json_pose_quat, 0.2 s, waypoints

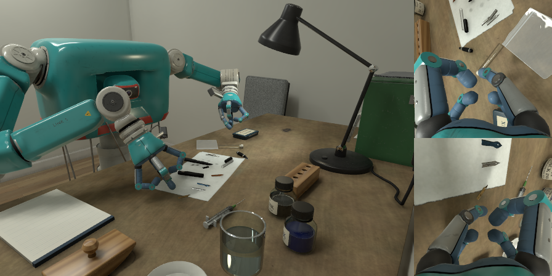R 520 -154 35, 52 24 -82, 79 -50 35, 6, tips 0 0 123, 19 0 91, 0 19 91, -19 0 91. L 404 225 70, 43 -56 -71, -84 -54 -8, 6, tips 0 0 123, 20 0 91, 0 -19 91, -19 0 91. Camera 930 -500 315, -63 72 -31, 75 66 -1
{"right": {"position": [0.520, -0.154, 0.035], "rotation": [0.034, 0.813, 0.497, 0.300], "gripper": 0.006, "thumb": [0.000, 0.000, 0.123], "index": [0.019, 0.000, 0.091], "middle": [0.000, 0.019, 0.091], "ring": [-0.019, 0.000, 0.091]}, "left": {"position": [0.404, 0.225, 0.070], "rotation": [0.148, 0.805, -0.455, 0.351], "gripper": 0.006, "thumb": [0.000, 0.000, 0.123], "index": [0.020, 0.000, 0.091], "middle": [0.000, -0.019, 0.091], "ring": [-0.019, 0.000, 0.091]}}

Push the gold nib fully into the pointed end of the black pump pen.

{"right": {"thumb": [0.000, 0.000, 0.124], "middle": [0.000, 0.020, 0.091]}, "left": {"position": [0.405, 0.180, 0.058], "rotation": [0.122, 0.764, -0.529, 0.347], "thumb": [0.000, 0.000, 0.124], "index": [0.019, 0.000, 0.091], "middle": [0.000, -0.020, 0.091]}}
